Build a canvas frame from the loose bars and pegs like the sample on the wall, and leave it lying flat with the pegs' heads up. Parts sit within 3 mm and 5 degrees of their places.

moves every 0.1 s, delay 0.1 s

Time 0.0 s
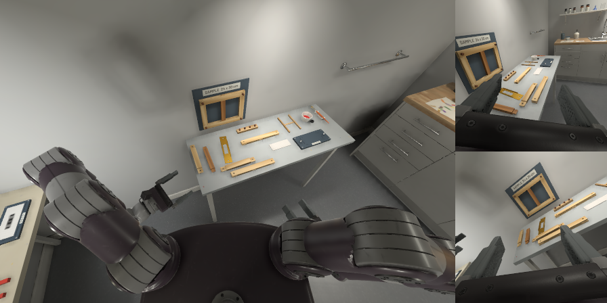C554 R568665309457507590584541537094e600594255 L458657330574508567563527427094e397588305

hold
B501498500
B505493502
B511485504
B517477505
B522469506
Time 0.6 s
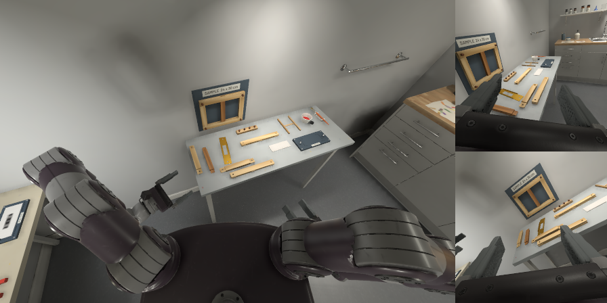C553 R569665309457506590584540537094e601594255 L458657330574507567563527427094e397588305

B527463508
B532457510
R501500501 B535452511
L500500501 B538448512
B540445512
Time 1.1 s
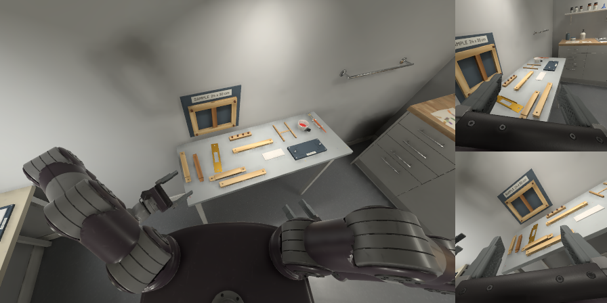C554 R568665309457507590584540537094e598594253 L458657330574508567563527427094e395588303

B542443513
B542441513
B543441513
B542443513
B540446513
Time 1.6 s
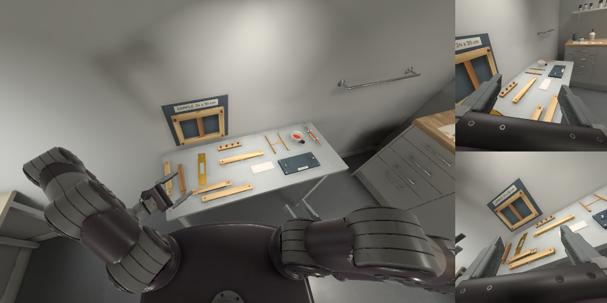C554 R568665309457507590584541537094e597594252 L458657330574508567563527427094e394588303

B538448512
B535452511
B531457509
B526464508
B522470507
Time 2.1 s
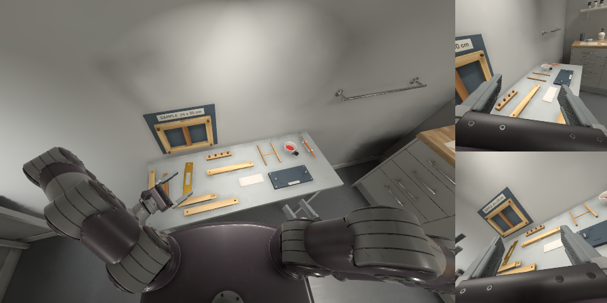C554 R568665309457507590584541537094e597594253 L457657330574508567563527427094e394588302

B517477506
B511484503
B505492501
hold
hold
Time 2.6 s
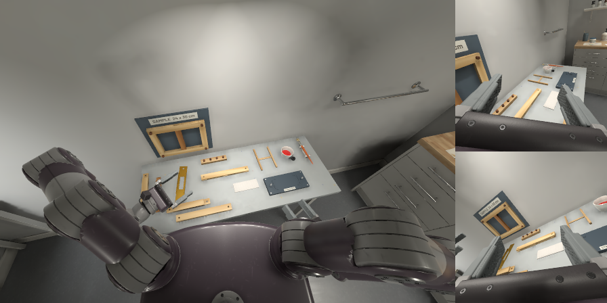C554 R567665308457507590584541537094e599594254 L457657329574508567563527427094e395588303

hold
hold
hold
hold
hold
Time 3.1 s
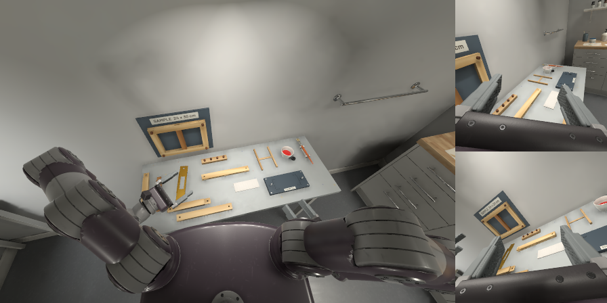C554 R568665309457507590584541537094e600594255 L458657330574508567563527427094e397588304

hold
hold
L499501500500500501500
L499507503500500504500
L498516507499499509500
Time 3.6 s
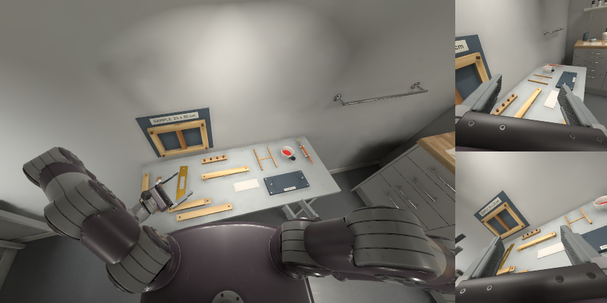C554 R568665309457507590584541537094e600594255 L458658330574509567563527427094e397588305

L497526510498499515500
L493535513497499521500
L489543516496499526500
L484549517495499530500
L478553517494500534500
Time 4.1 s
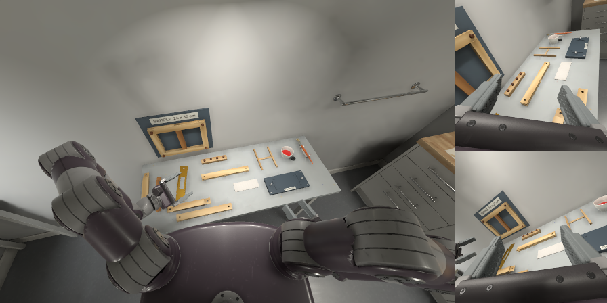C554 R568665309457507590584541537094e600594255 L454675337565535567552544427094e401588310

L473554516492501537500
L469551515490501539500
L467546513487502538500
L468540509485502537500
L472532504483502534500
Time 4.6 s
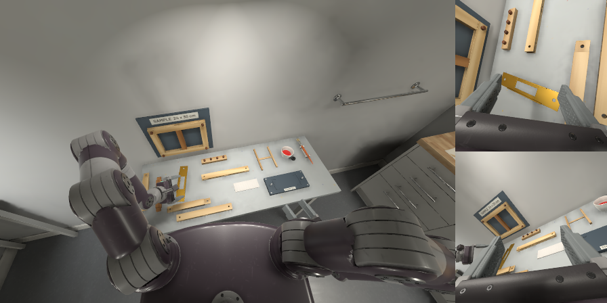C554 R568665309457507590584541537094e600594255 L439701345530577556516554417094e414588320

L481524499482501529500
L492517497481500522500
L505513497481497515500
L518511499483494508500
L531510502486492501500
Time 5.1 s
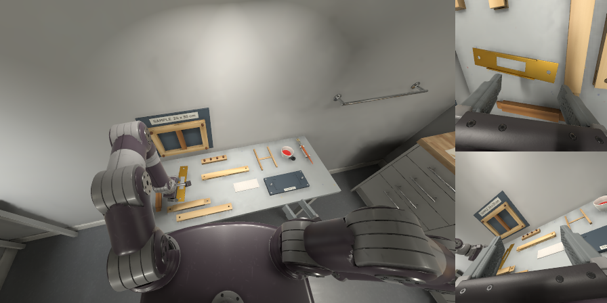C554 R568665309457507590584541537094e600594255 L435712345495596528499528404094e435587328

L544509505489491494500
L555506507491491489500
L564502509493492485500
L570498510495493481500
L574495509497495478500e529501510
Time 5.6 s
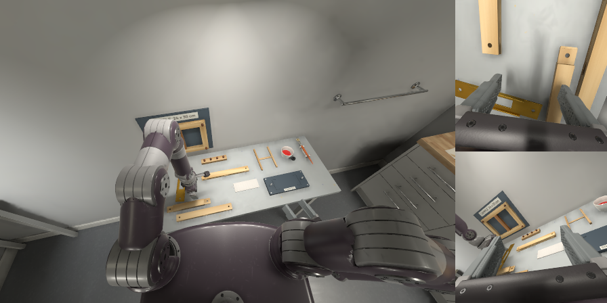C554 R568665309457507590584541537094e600594255 L462716349507599511516510402094e455589334

L573491507498497478500e527501502
L569486508500498478500e525500500
L561484508501499479500e521500500
Re497501501 L552485507500500482500e517501499
L541485507499500485500e513501498
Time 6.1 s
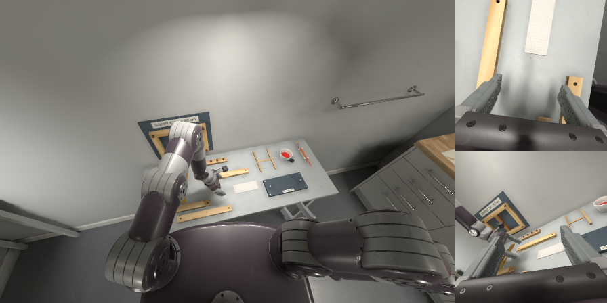C554 R568673309457506590583541537094e600602255 L497718354540591513522504403094e470597337

L528488505498500488500e509501498
L516492503496501492500e504501499
L507496502e501501500
L502498502495501497500e499501500
Le499501500
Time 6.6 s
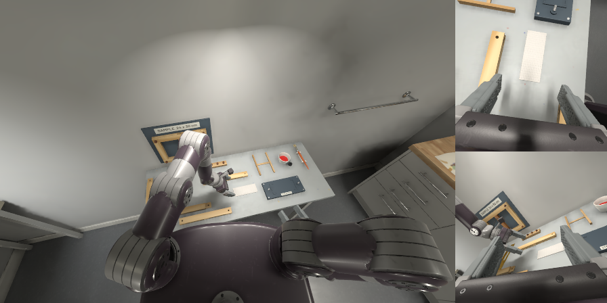C554 R568683309457506590584541537094e600611255 L507724355551585517523505403094e475606336

Le500500500
Le500500499
Le500500499
Le500500499
Le500500499
Le500500499
L499499499500500500500
L499499501501500500500
L500499505503501502500
L500498510506503504500
